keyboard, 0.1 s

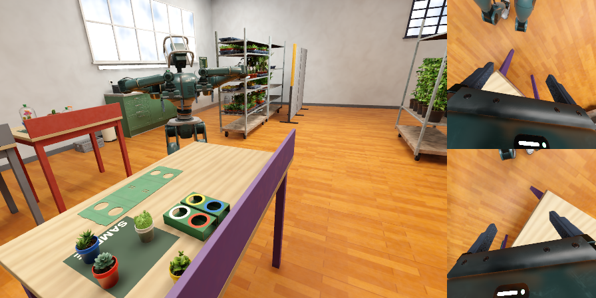R -351 257 1438, 0 100 0, 98 0 22, 110. L -155 242 1653, 0 100 0, 97 0 22, 110. Base. Camera 501, -2 36 93, 100 4 0

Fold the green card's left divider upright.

B 2 -9 0.6
